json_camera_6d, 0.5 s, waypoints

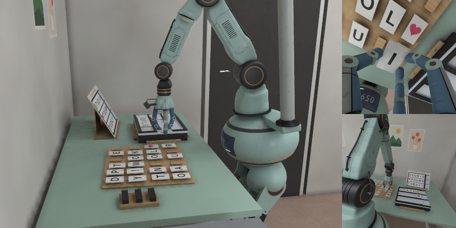R -29 64 1462, 0 98 22, -15 -21 97, 38, tips 0 -41 147, 17 11 148, -17 12 147. Base. Camera 541, 0 -97 -26
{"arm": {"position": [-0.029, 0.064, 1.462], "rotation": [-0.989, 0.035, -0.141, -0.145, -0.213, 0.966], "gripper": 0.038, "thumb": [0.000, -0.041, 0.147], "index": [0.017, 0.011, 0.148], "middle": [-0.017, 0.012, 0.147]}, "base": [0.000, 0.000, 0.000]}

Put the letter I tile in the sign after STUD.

{"arm": {"position": [-0.093, 0.014, 1.648], "rotation": [-0.987, 0.038, -0.154, -0.158, -0.183, 0.970], "gripper": 0.024, "thumb": [0.000, -0.033, 0.146], "index": [0.016, 0.007, 0.147], "middle": [-0.017, 0.009, 0.147]}, "base": [0.000, 0.000, 0.000]}
